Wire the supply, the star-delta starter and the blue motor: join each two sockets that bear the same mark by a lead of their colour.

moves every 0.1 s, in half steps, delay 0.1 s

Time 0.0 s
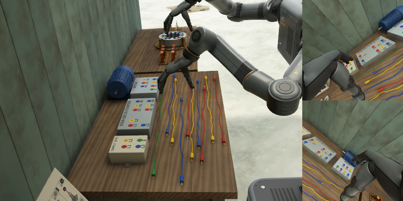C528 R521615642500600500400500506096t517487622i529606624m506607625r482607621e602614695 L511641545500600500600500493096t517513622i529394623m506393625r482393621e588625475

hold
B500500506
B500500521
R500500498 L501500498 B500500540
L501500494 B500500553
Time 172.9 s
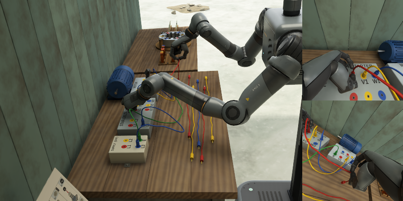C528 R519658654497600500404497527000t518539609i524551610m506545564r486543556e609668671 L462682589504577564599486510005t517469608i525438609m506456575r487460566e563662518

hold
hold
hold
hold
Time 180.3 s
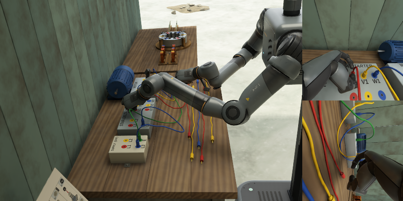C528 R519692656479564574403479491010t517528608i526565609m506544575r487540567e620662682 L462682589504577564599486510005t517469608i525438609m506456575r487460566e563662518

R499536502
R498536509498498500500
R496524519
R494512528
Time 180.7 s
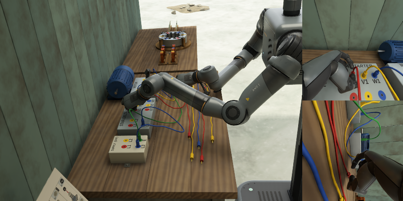C528 R519699657478565573403479490010t517528608i526565609m506544575r487540567e621663682 L462682589504577564599486510005t517469608i525438609m506456575r487460566e563662518

R495512522
R497516513
R499512506
hold
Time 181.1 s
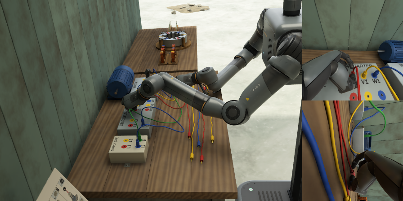C528 R518702661478565573403479489010t517529607i526565609m506544575r487540567e622662683 L462682589504577564599486510005t517469608i525438609m506456575r487460566e563662518

hold
Rt501498501
Rt501502501i500497500
R500504502t501504501i499495500
R500500502
R500500502t501503500i500495500
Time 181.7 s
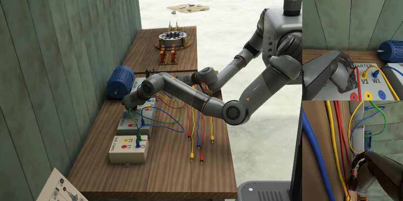C528 R517702661478565573403479489006t517531608i525563609m506544575r487540567e622662683 L462682588504577564599486510005t517469608i525438609m506456575r487460566e563662518

R500500502i499495500
Rt500502500i499495500
Rt500502500i499495500
Rt500500499i500498499
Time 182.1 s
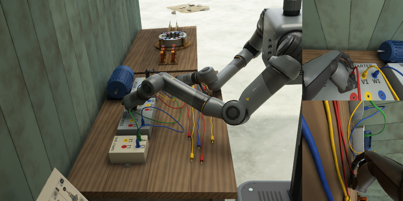C528 R517701661478565573403479490002t517533608i525558609m506544575r487540567e622662683 L462682589504577564599486510005t517469608i525438609m506456575r487460566e563662518

Rt501503497i500496497m500500497r500500498
Rt502507496i500494495r500500497
Rt501506497i499495497m500500497
Rt501504499i500496498m500500497r500500497
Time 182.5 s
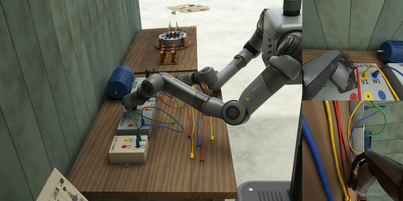C528 R517701662478565573403479490001t517533607i525557608m506544573r487540565e622662683 L462682589504577564599486510005t517469608i525438609m506456575r487460566e563662518

R500496500t501505499i500494498m500500497r500500497
R500486500498498499500t501509497i499491496m500500497
R498470500495498497500t502510496i499489494m500500497r500500497e497486513
R498448500488498494500t502512495i499489493m500500497e496480519
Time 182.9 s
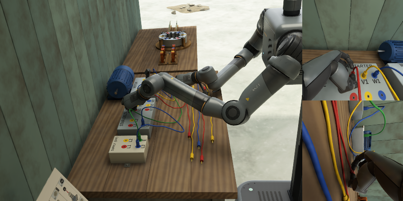C528 R517700662478566572403479489000t517534607i525557609m506544569r487540561e622661684 L462682589504577564599486510005t517469608i525438609m506456575r487460566e563662518

R494424501479496490500i499488493m500500497r500501497e495474524
R488402501471496488500t503512495m500500497e487468526
R484386500468496487500t504515493i499485490r500501498
R479374497466494485500t504517491i499483488m500501498r500501499
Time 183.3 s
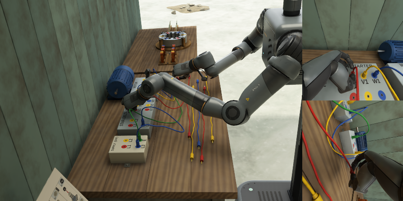C528 R516685662481577561402484490000t516534607i525557610m506544566r487541558e621655689 L462682589504577564599486510005t517469608i525438609m506456575r487460566e563662518

R474374494465492483500t505519489i499481486r500501499
R470384493465492483500t505522488i498479484r500501499
R465400492465494483500t506523486i498477482
R460420489466494485500
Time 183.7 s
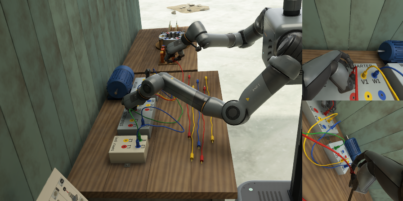C528 R511659660488592538401492487000t515535607i525557610m506545564r486542557e610649691 L462682589504577564599486510005t517469608i525438609m506456575r487460566e563662518

R456442488466494485500t507522487i498478482
R456466488466494485500t507518490i499481485m500500499r500501499
R454484488466494485500t507514494i499485489m500501498r500501498
R452496489466494485500t506510495i499488491r500501499
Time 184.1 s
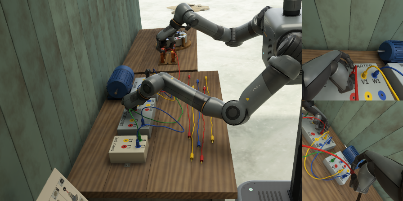C528 R502646657498599513401500484000t514535607i525557610m506545564r486543556e595645687 L462682589504577564599486510005t517469608i525438609m506456575r487460566e563662518

R454498488466494485500t506511495i499487491
R456500488466494485500t505511495m500499501r500500501
R459502491468494485500
R463502492468494485500t504512494
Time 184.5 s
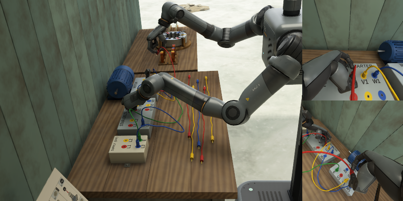C528 R492645653510599487403507478001t516534608i525556610m506546562r486544555e585643682 L462682589504577564599486510005t517469608i525438609m506456575r487460566e563662518

R470508493466494487500t503511495i499488492
R474520496466494487500
R477538499466494485500
R483560498468496487500t504512494i499487491
